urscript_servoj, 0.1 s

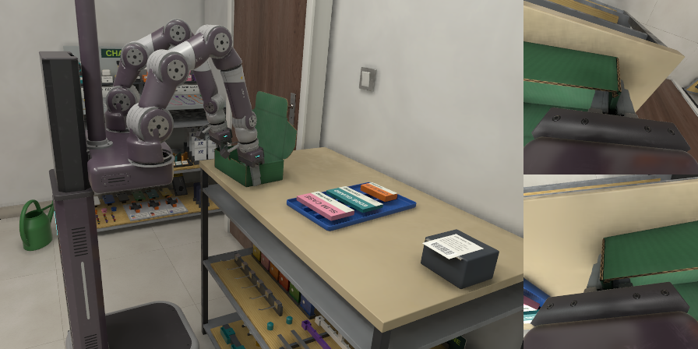R joints -10 22 29 110 -16 7 21, 427 -129 18, 22 1 -98, -9 100 -1, 13. L joints -18 19 29 112 -33 10 54, 409 100 31, 21 3 -98, -7 100 2, 14. Torso joints 689. Base. Camera -222 -1365 544, 45 83 -34, 88 -47 4
servoj([-0.1786, 0.3885, 0.5132, 1.9149, -0.2820, 0.1157, 0.3660]) # right
rq_move(219) # right
servoj([-0.3100, 0.3389, 0.5001, 1.9583, -0.5755, 0.1807, 0.9403]) # left
rq_move(218) # left
set_torso([0.689])
set_base([0.000, 0.000, 0.0000])

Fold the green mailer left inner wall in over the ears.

servoj([-0.1832, 0.3645, 0.5926, 1.8520, -0.4183, 0.1364, 0.5127]) # right
rq_move(245) # right
servoj([-0.3209, 0.3285, 0.5278, 1.9346, -0.6161, 0.2026, 0.9841]) # left
rq_move(255) # left
set_torso([0.688])
set_base([0.000, 0.000, -0.0003])
